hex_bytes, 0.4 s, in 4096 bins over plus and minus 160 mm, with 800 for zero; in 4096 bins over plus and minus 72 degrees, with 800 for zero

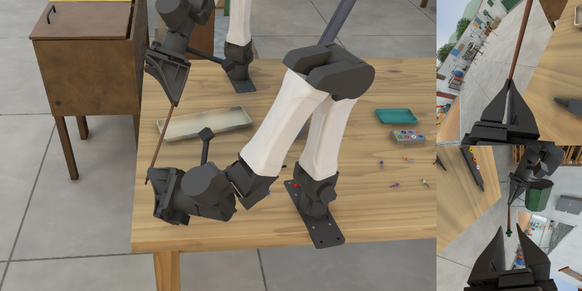R -73 511 761, -25 50 -83, 15 -82 -55, 28. L -112 596 615, -85 30 44, 47 81 36, 6. Camera 708, 3 64 76, 100 -4 0

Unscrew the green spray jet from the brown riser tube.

8008077FB7FA7FF800E048008008008017FC7FAFFF
